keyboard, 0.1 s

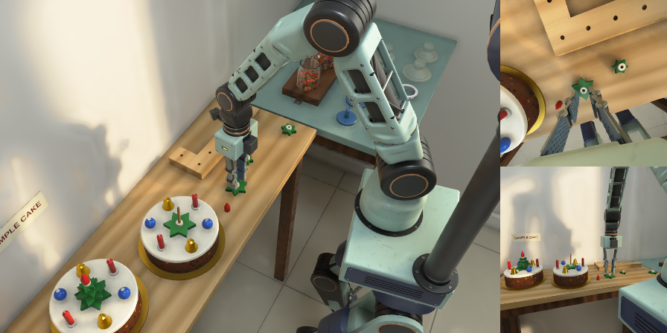R -27 972 808, -1 100 0, 57 0 82, 24. Camera 1018, 1 75 66, 100 -1 0

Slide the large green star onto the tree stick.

> a1 f5 w2
